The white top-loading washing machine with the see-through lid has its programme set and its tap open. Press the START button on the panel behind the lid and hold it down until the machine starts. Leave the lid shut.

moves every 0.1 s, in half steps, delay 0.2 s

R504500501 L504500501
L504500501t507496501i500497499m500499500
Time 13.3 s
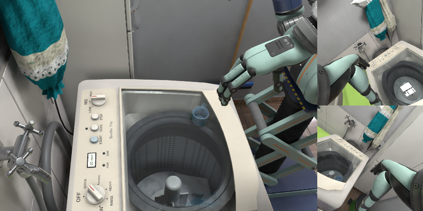C550 R572612457500600501401500488096t515488623i521606624m504606625r487607622e614601533 L549606352499600500599501511096t515512623i521394624m504394625r487393622e632617351

Lt537474501i501491496m500491499r500496499
Lt557443487i503475486m500478495r499487495
R502498501 Lt548419466i505470479m500462483r496472485
Lt508414454i504473478m500466480r496470480
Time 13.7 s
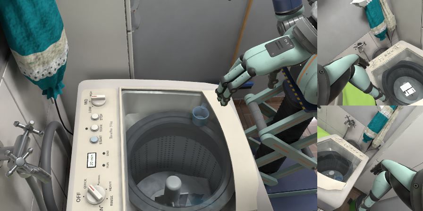C550 R572612457500600501401500488096t515488623i521606624m504606625r487607622e614601533 L549607352500600500599501511094t541497625i522389622m504387625r487390621e632617351

Lt485441465i503485485m500479484r497480485
Lt480471483i501495495r498491492
Lt489492496i499500500m500499499
Lt496506506i493524518m500521514r500508507
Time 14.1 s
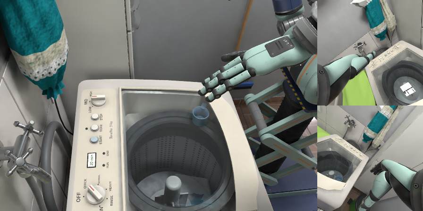C550 R572612457500600501401500488096t515488623i521606624m504606625r487607622e614601533 L549607352500600500599501511033t566403577i526360602m504349604r483358601e632617351

Lt493522512i491558526m500574518r503551521
Lt483535511i493578518m502600483r506591500
Lt471543500i498563504m502576454r506585459
Lt473535494m503531457r504546447
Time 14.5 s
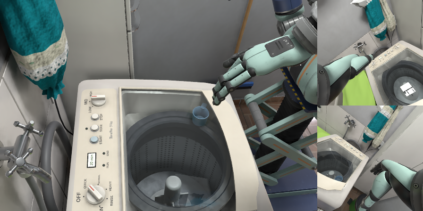C550 R572612457500600501401500488096t515488623i521606624m504606625r487607622e614601533 L549607352500600500599501511000t554413587i518402626m503403624r485392619e632617351

Lt481523493
Lt492507496i500505499m500501495
Lt496502497i500503499
R504498501 Lt498501499i500502499r500500499
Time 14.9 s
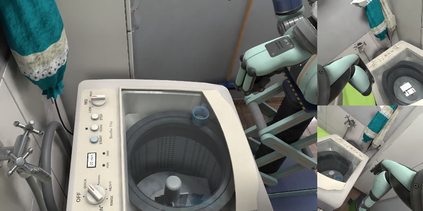C550 R572612457500600501401500488096t515488623i521606624m504606625r487607622e614601533 L549606352499600500599501511000t524454582i517449626m506456576r490460568e632617351

R504494501 Lt498502499m500500499
R503486499e484494492 Le481498499
R503480499e483486493 Li500501500e487494491
R503476499e482480495 Li500502500e489490488
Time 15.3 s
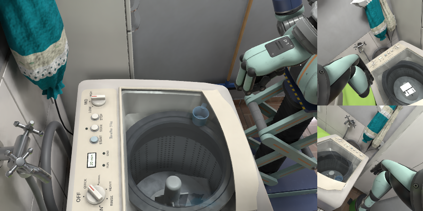C550 R572611457500600501401500488096t515488623i521606624m504606625r487607622e614601533 L549607352499600500599501511000t521455580i517452624m506456574r490460566e632617351

R504474501e483480493 L504504501i500501500e488492485
R504468501e483474493 Li500499500e488488485
R504462501e483470493 Le489486483
R503460499e481466492 Le489484483
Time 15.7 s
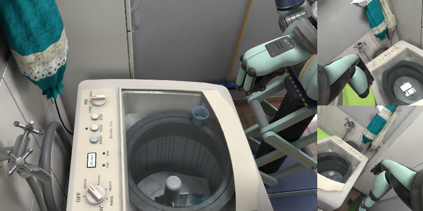C550 R572606457500600501401500488096t515488623i521606624m504606625r487607622e614596533 L549607352499600500599501511000t521456580i517453624m506456574r490460566e634615347

R503458499e481464492 Li500498501e491482482
R503458499e483464493 Li500498501e491480484
R504456501e484464492 Le490480486
R503456502e484464492 Le489480488
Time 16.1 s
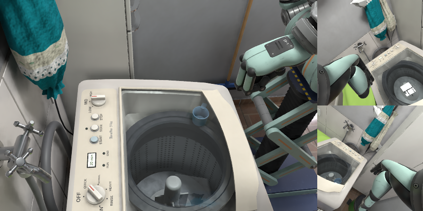C550 R572597457500600501401500488096t515488623i521606624m504606625r487607622e614587533 L549607352499600500599501511000t521456580i518454624m506456574r490460566e637612341

R504456501e481464492 Le489480488
R504458501e481466492 Le488480489
R503462499e481470492 Le488480492
R502466501e481472492 Le486480496
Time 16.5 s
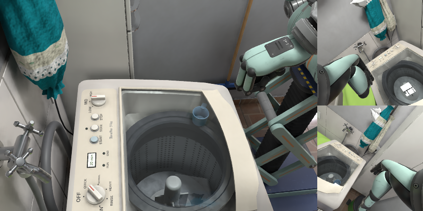C550 R572588457500600501401500488096t515488623i521606624m504606625r487607622e614578533 L549607352499600500599501511000t521456580i518452625m506456574r490460566e639608336

R502470501e481476492 L502498501e485482497
R504474501e481482492 Le483484501
R504480501e482488491 L504496501e482488502
R504486501e482494491 Le482490505
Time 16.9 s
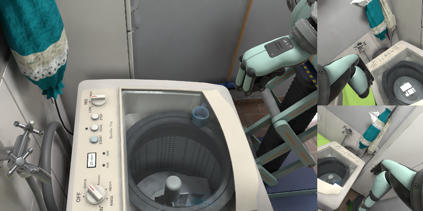C550 R572581457500600501401500488096t515488623i521606624m504606625r487607622e614571533 L549607352499600500599501511000t521456580i518452625m506456574r490460566e641605333

R504492501e482500491
hold
hold
L505508496499502509500
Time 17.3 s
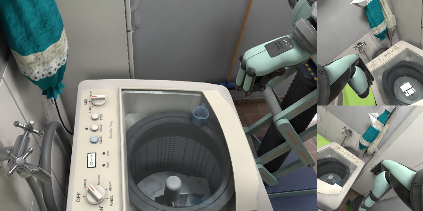C550 R572579457500600501401500488096t515488623i521606624m504606625r487607622e614567533 L549607352499600500599501511000t521456580i518452625m506456574r490460566e642603331

L507520490498504518500
L510532481497506527500
L513540477498508532500
L513546477498508535500
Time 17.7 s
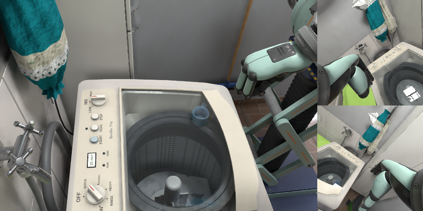C550 R572579458500600501401500488096t515488623i521606624m504606625r487607622e614568533 L549610351491600499599509509000t521456580i518452625m506456574r490460566e645607329

L509546479500508536500
R502498501 L508546481500508536500
L508546481500508536500
L506548480499508538500
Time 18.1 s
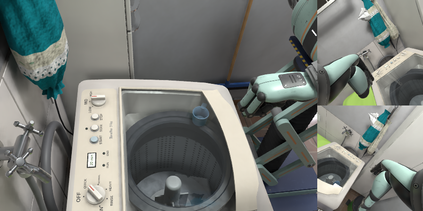C550 R572579457500600501401500488096t515488623i521606624m504606625r487607622e614568533 L550619346466594499594535503000t521456580i518452625m506456574r490460566e656623321

L506548480502508537500
L503548481502508537500
L499548483502508537500
L496550485503506535500
